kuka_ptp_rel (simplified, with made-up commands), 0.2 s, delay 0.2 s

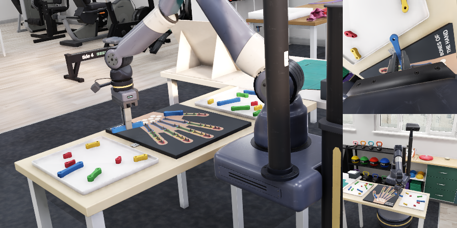R joints -24 45 79 1 55 -53, 513 207 866, 0 1 -100, 98 -22 0, 11. Torso joints 470. Base. Camera -728 968 1375, 75 -57 -32, -63 -77 -10

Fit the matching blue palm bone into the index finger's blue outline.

PTP_REL {A1 5.60, A2 -1.28, A3 2.37, A4 -0.16, A5 -1.45, A6 9.95}
GRIP(0.0)
